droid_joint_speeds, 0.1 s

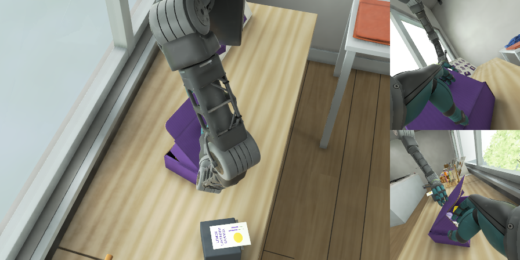R joints 24 50 -114 89 -1 22 68, 19 -131 155, -64 39 -67, 53 85 -1, 29, tips 15 25 124, 21 69 126, 4 69 125, -12 69 122. L joints -30 27 -46 67 140 -50 -161, -17 48 119, 2 -63 -78, -15 77 -62, 90, tips 15 6 124, 21 -99 125, 4 -99 125, -12 -100 121. Torso joints 714. Base. Camera -102 1045 1455, 9 -61 -78, -99 -12 -2

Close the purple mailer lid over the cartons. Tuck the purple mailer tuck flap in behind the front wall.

[-1.21, 0.85, 1.20, 0.85, 0.51, -0.33, -1.74, 0.58, 0.000, 0.000, 0.000, 0.000, 0.000, 0.000, 0.000, 0.000, 0.000, 0.000, 0.000, 0.000, 0.00, 0.03, 0.00, 0.05, 0.00, 0.02, 0.02, 0.05, 0.000, 0.000, 0.000, 0.000, 0.000, 0.000, 0.000, 0.000, 0.000, 0.000, 0.000, 0.000, -0.006, 0.000, 0.000, 0.00]
